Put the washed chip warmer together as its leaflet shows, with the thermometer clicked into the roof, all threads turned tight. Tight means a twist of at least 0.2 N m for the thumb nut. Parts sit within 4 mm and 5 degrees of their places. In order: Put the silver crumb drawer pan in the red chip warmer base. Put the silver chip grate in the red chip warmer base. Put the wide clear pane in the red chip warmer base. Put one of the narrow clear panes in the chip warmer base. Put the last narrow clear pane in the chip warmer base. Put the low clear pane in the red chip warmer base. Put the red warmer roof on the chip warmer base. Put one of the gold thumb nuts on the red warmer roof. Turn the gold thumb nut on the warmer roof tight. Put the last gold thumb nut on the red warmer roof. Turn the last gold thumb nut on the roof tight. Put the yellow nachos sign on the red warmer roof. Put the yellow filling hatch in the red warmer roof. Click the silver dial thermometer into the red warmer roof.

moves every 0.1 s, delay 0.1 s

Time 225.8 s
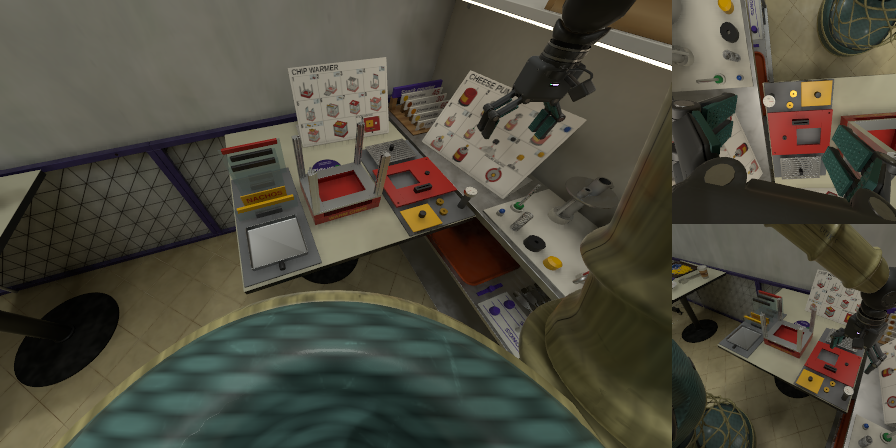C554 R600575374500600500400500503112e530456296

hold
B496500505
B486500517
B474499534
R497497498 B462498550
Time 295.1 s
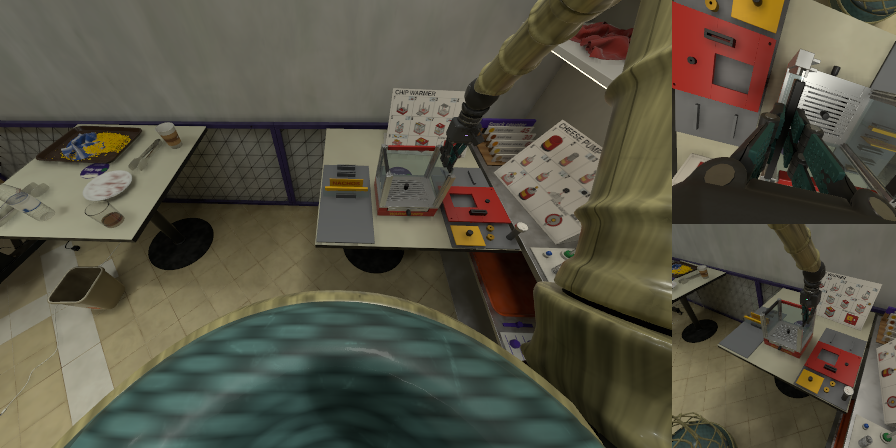C554 R601632420499600501400499504010e579491337

R500507500
hold
R500502501
hold
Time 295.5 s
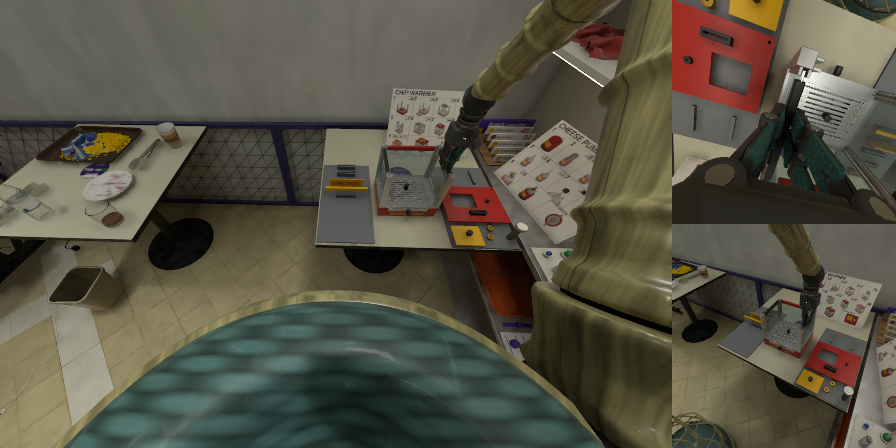C554 R601634421499600501400499504010e579492338

hold
R500500500
hold
hold
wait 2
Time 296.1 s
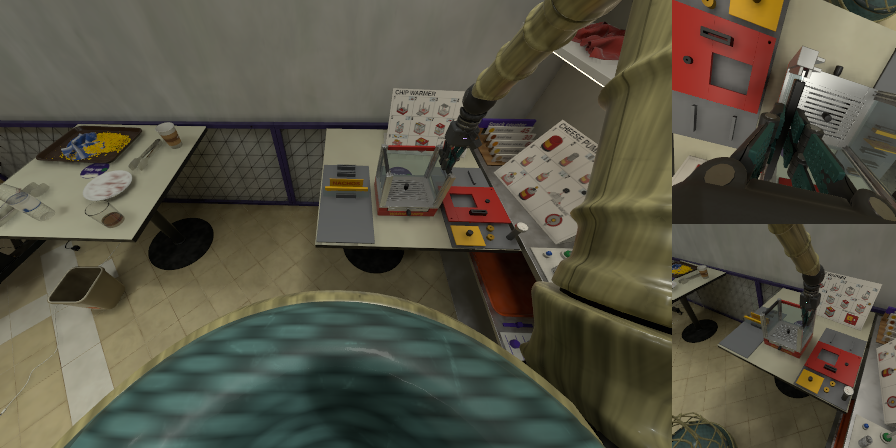C554 R601634420499600501400499504010e579492337

hold
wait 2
R500500500500500500519
hold
hold
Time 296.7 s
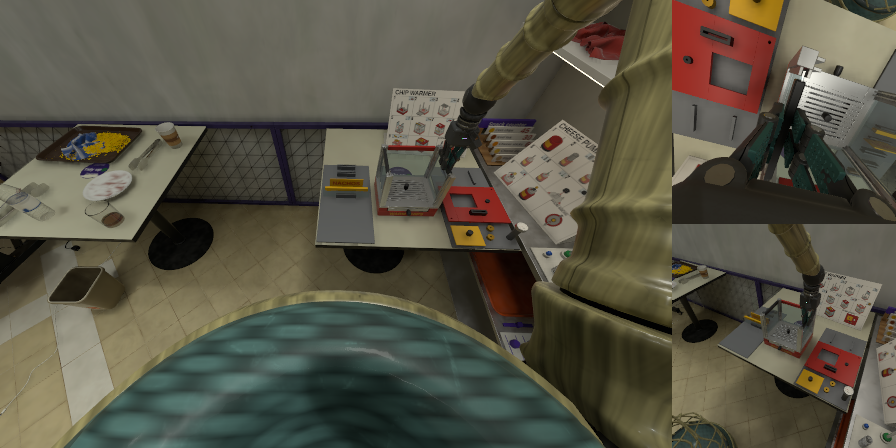C554 R601634420499600501400499504030e579492337

hold
hold
hold
hold
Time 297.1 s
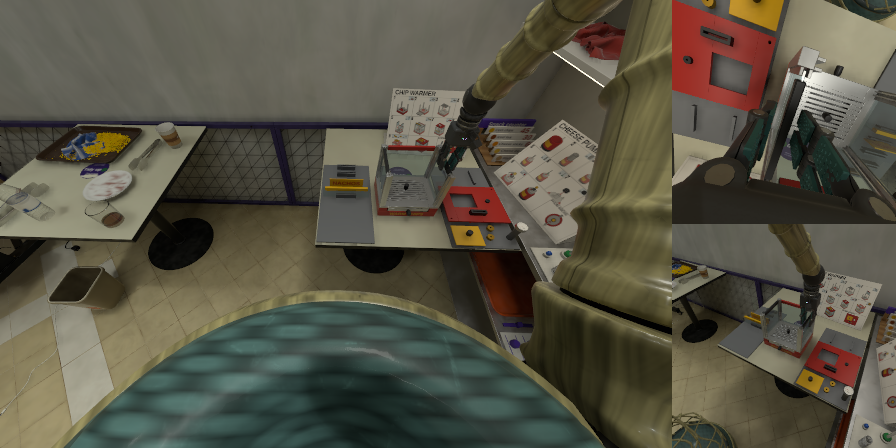C554 R601634420499600501400499504030e579492337

R499486500
R497472500500499500504
R488465500499495500500
R478468501498489500500
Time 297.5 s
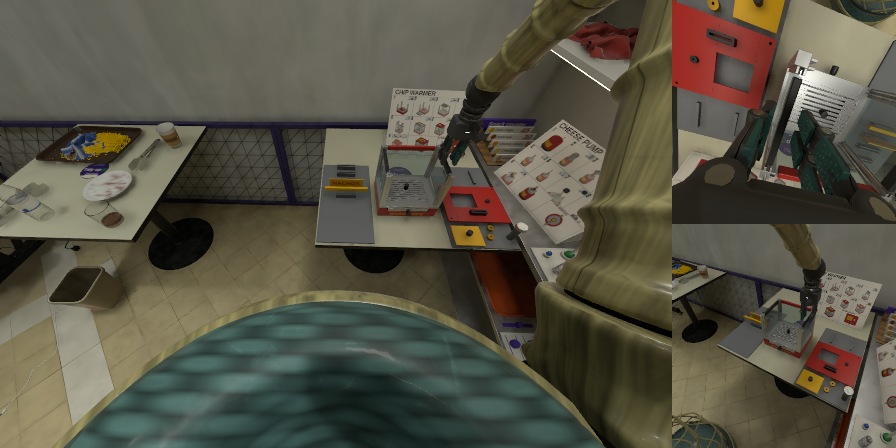C554 R599625421499600501400499501034e577487334

R471476503498484499500
R468486503497482499500
R466492502497482499500
R465494502497482500500
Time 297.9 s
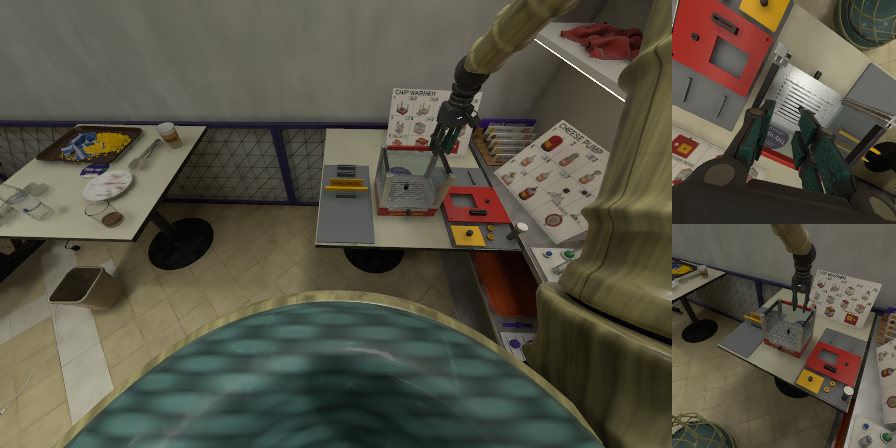C554 R586617422501600497403500476034e572483332

R464496501497481500500
R465498502498481499500
R466500502498482498500
R465501502498482499500
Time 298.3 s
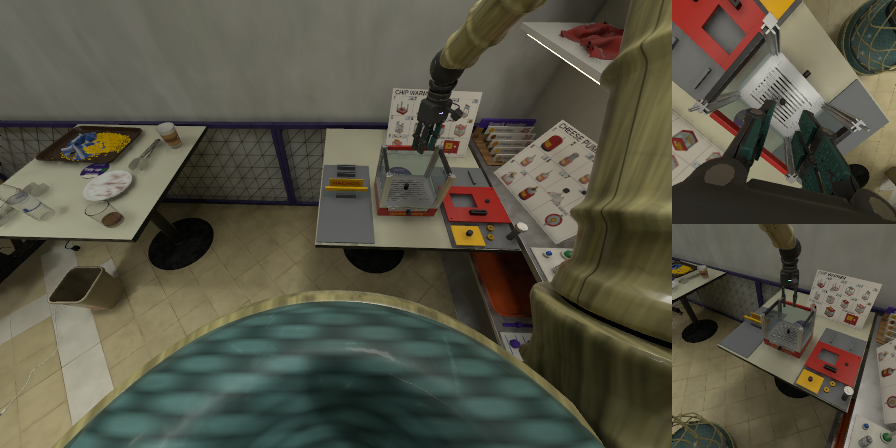C554 R569616423504600493415500447034e566483333

R465502502498481499500
R466503502498481498500
R466505502498482498500
R465507502498482498500
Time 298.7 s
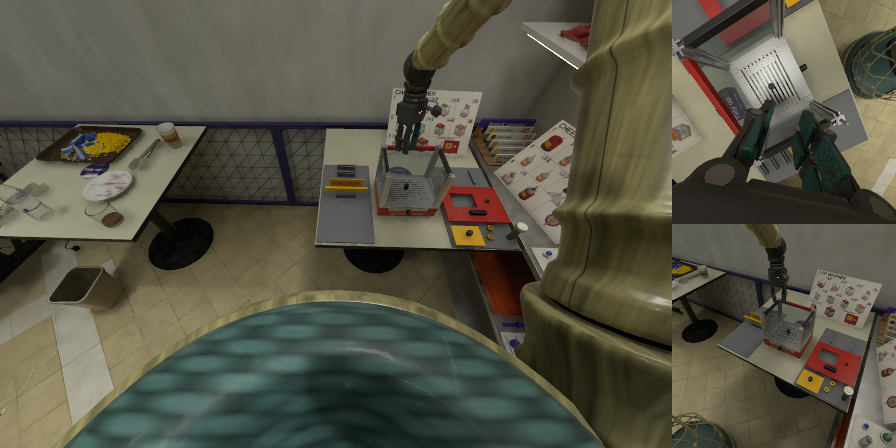C554 R556618424508599492431500428034e559485335

R466509502499482498500
R466510503499482499500
R466512503499481498500
R466515503499481498500
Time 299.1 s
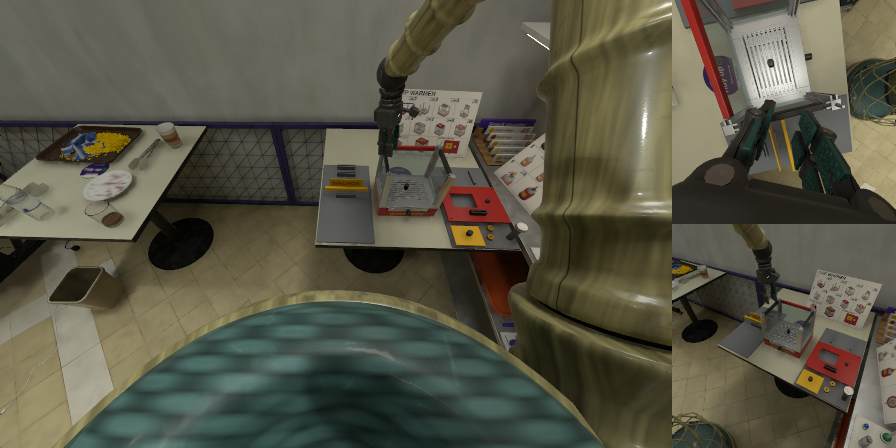C554 R539623426515599493457500410034e550488339

R465520502499482498500
R466525502500482498500
R467532502500482498500
R469539502500483498500
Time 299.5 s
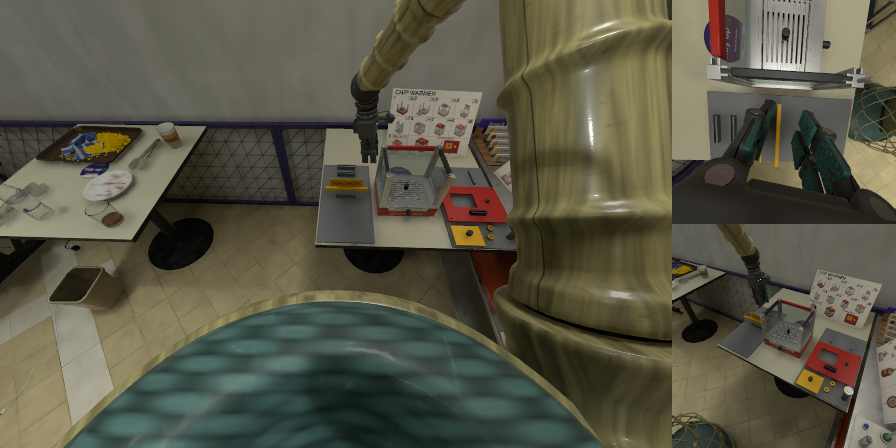C554 R527633427519598496479500402034e541496344

R475545502500487498500
R483547501500491499500
R492541500500495500500
R497531500501498500500
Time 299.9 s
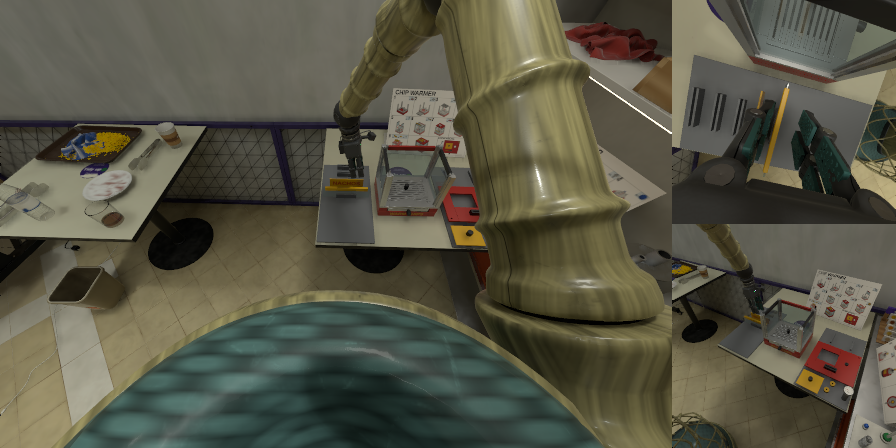C554 R518654428521598498494500400034e534508351

R499517500
hold
hold
hold
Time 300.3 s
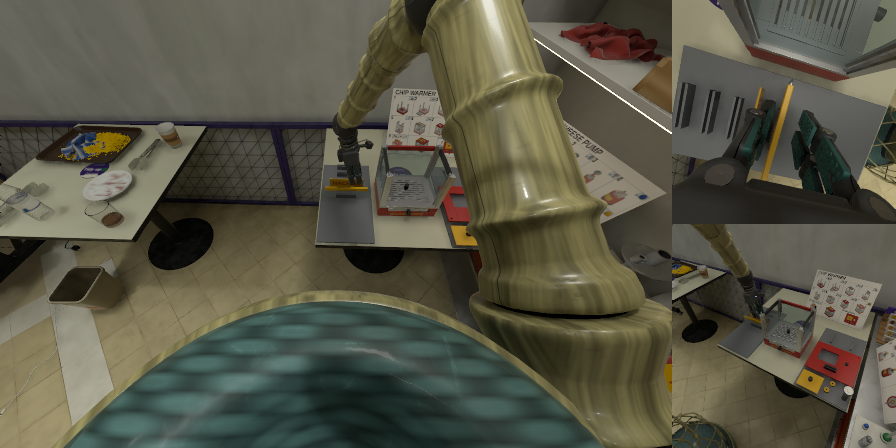C554 R518657428521598499494500400034e532511352

hold
hold
R497513500
R495527501
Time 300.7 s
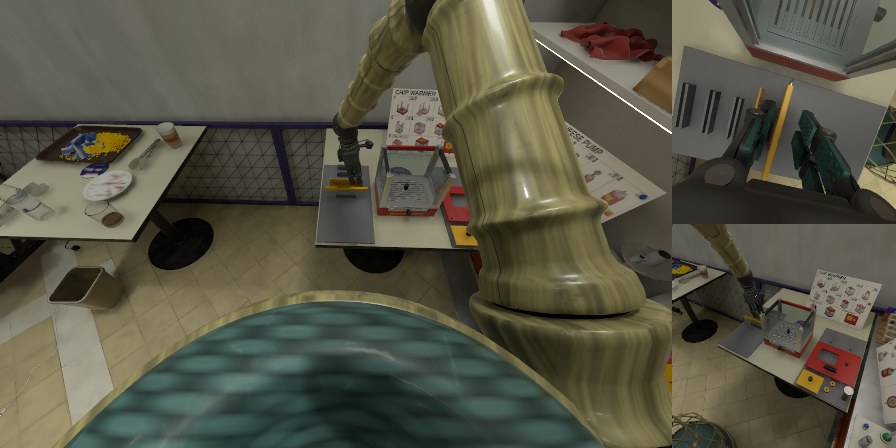C554 R517660428521598499494500400034e532512353

R496533501500499500500
R498529501
R499521499
R499513499
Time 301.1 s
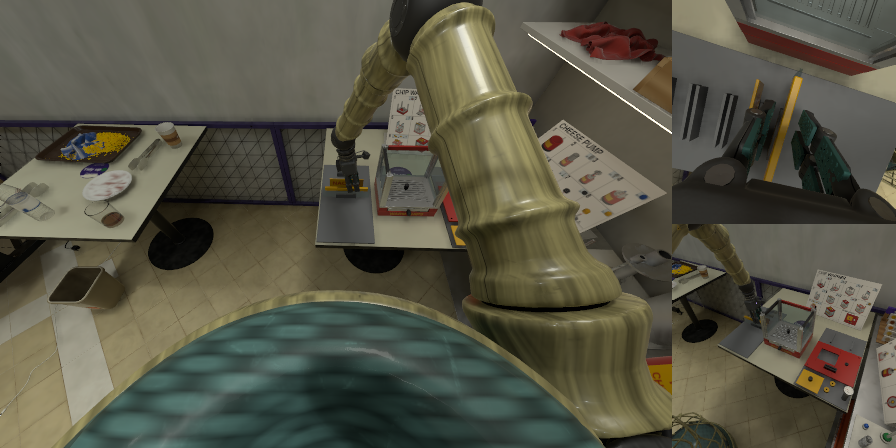C554 R517672428521598499495500400034e530521357

R500506500
R500502500
hold
R500499500500500500466
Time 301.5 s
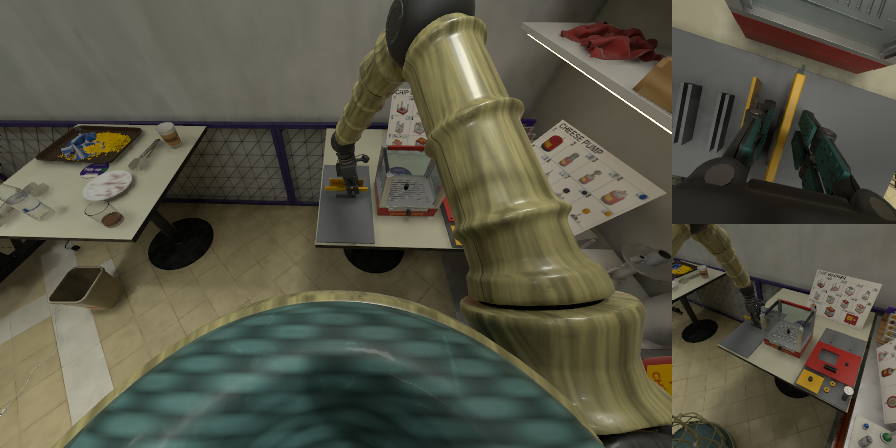C554 R517673428521598499495500400034e529522357

hold
hold
hold
hold
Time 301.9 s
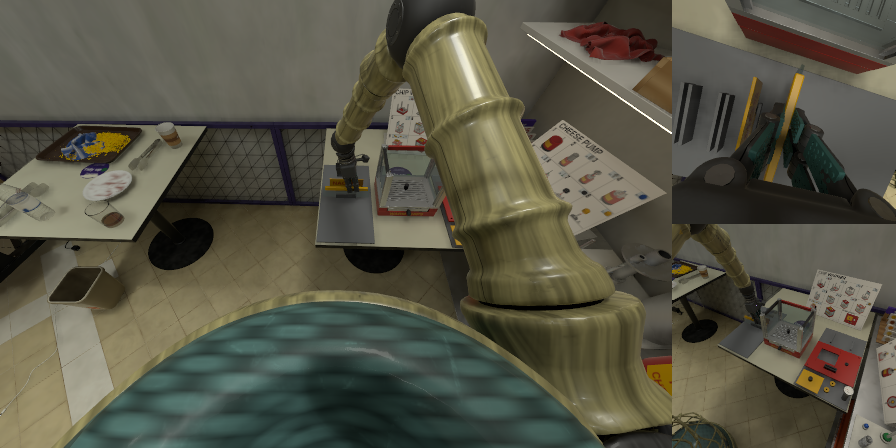C554 R517673428521598499495500400010e529523357

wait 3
R500485500
R500470500
R500456499
R500449499
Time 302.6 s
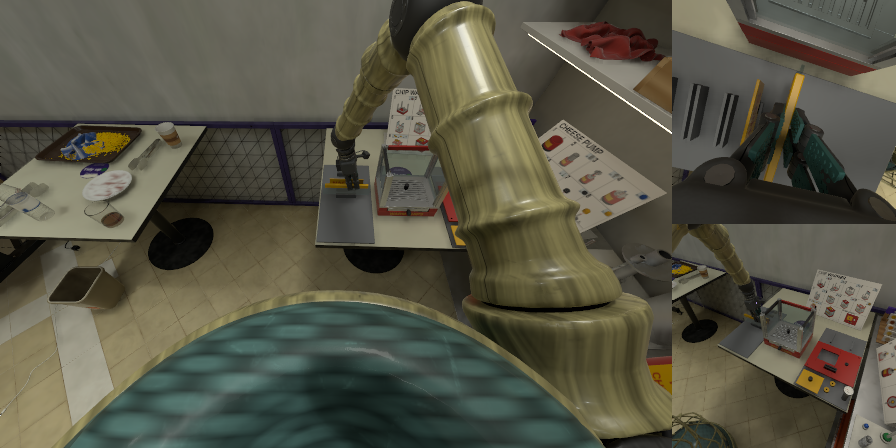C554 R517664428521598499495500400010e531514354

R499445500
R499445500
R500445500
R501445500
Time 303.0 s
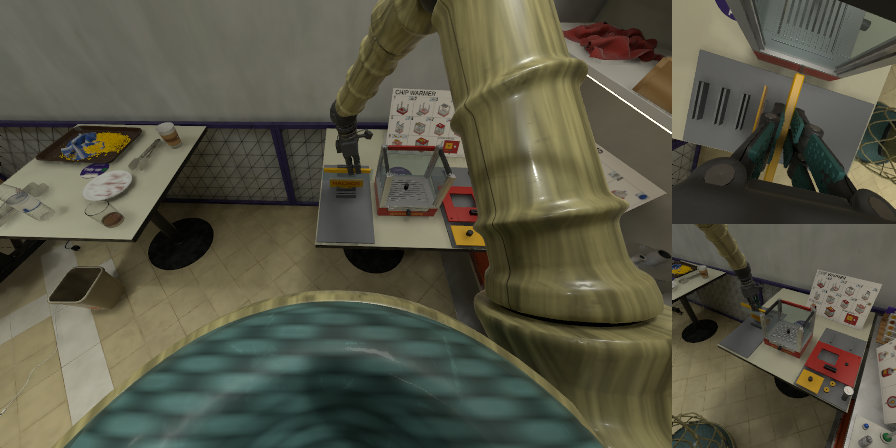C554 R517641428521598500495501400010e534499346

R504447498
R510449495
R522455491500500501500
R533461486
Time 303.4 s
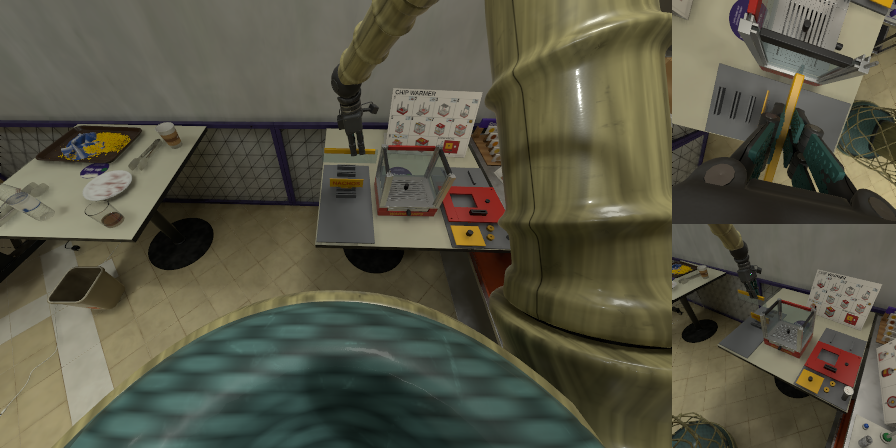C554 R520619427521598500495501400010e541486336

R541469483499500501500
R544476481499500501500
R545483480500500501500
R547486479500500501500
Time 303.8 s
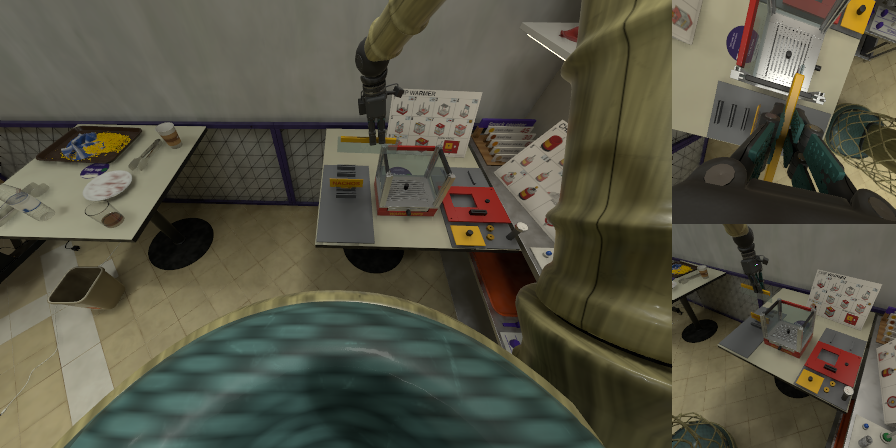C554 R540606418519598500495501400010e555475326

R549490478
R549494478499500501500
R549498479500500501500
R548501479500500501500
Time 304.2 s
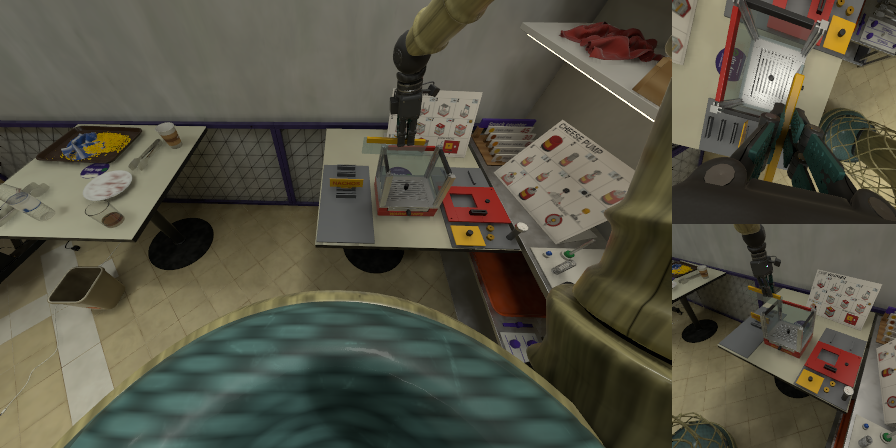C554 R558603409517599500495501400010e570469317

R547507479500500501500
R543514482
R528521488
R512523494499499500500
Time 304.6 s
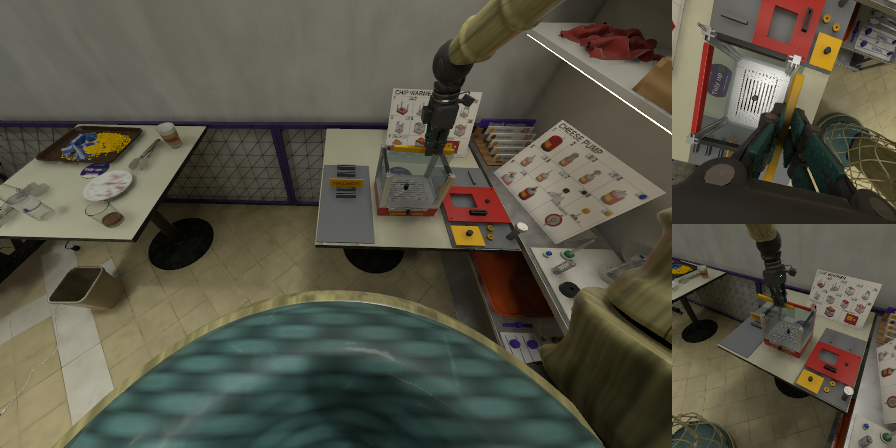C554 R577607401516599500495501400010e581469313

R503515498
R500505500500500500500
hold
hold
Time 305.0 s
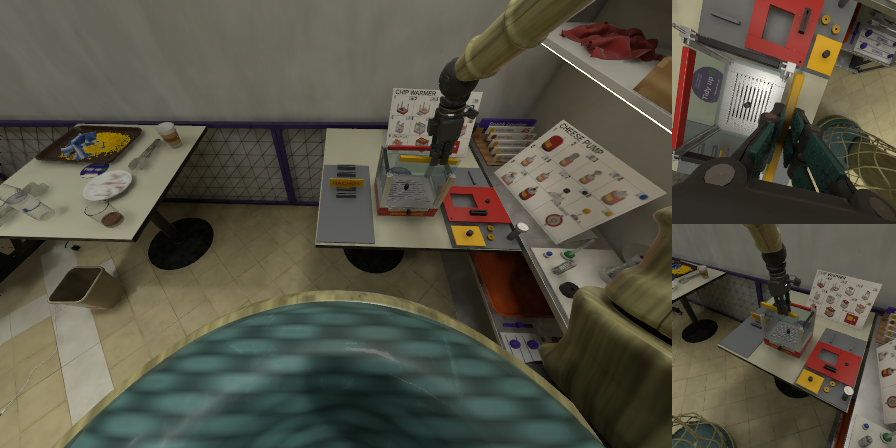C554 R579613400515599500496500400010e582471315

R499499500
hold
hold
hold
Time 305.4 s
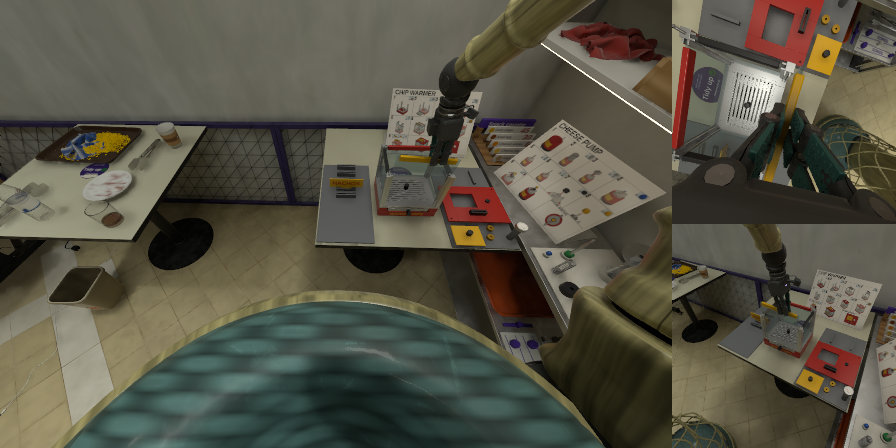C554 R579613400515599500496500400010e582471315

R500503505
R501506509
R501508508500500501500
R500507504
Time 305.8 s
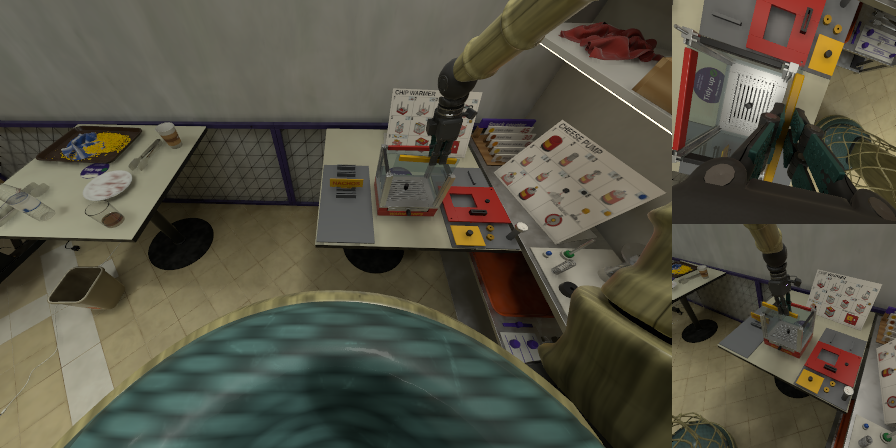C554 R580615402515599499496500400010e583473318

R500503501
R499500499501500500500
hold
hold
